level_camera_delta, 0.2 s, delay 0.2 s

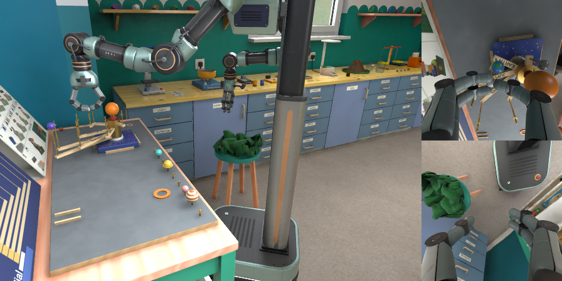R 96 431 1453, 1 100 3, -35 3 -94, 60, tips 0 -39 146, 12 38 146, -12 38 146. L -442 323 1031, -1 100 0, 96 1 28, 1, tips 0 11 129, 12 -7 129, -12 -7 130. Base. Camera 477, 0 39 92, 100 -1 0

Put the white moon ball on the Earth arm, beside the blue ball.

R500500500500500500501t500500500i500501500m500501500 L500503500500459500499t500494497i500504499m500504498 B500500500
